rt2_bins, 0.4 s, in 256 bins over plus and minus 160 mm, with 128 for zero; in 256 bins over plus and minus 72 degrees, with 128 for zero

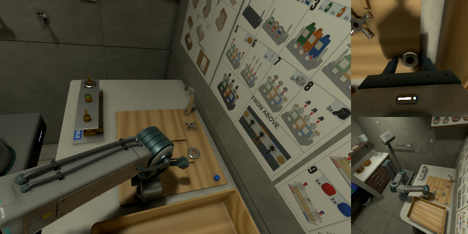R 516 -181 901, -1 0 -100, 0 -100 0, 64. Base. Camera 446 -380 1432, 33 63 -70, 94 -28 19

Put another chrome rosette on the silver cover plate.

0 123 127 129 128 128 128 107 128 128 128
